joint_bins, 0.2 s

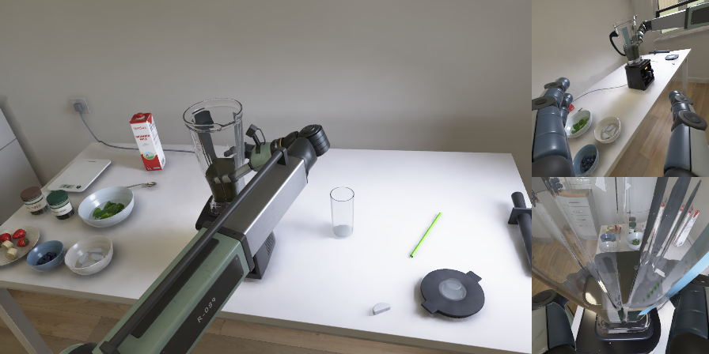R joints 63 95 208 70 -109 -1, 494 -567 309, 66 66 -34, 71 -71 0, 84, tips 0 -51 145, 12 53 147, -12 48 147. L joints 11 92 139 86 -103 -21, 592 36 339, -3 -100 -7, -93 5 -37, 126, tips 0 75 145, 12 -74 147, -12 -74 147. Torso joints 587. Camera -348 -265 881, 74 -36 -57, -51 -85 -12

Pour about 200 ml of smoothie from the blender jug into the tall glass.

128 133 129 130 126 133 141 128 128 128 128 128 128 128 128 128 128 128 128 128 128 128 255 128 128 128 128 128 128 128 128 128 128
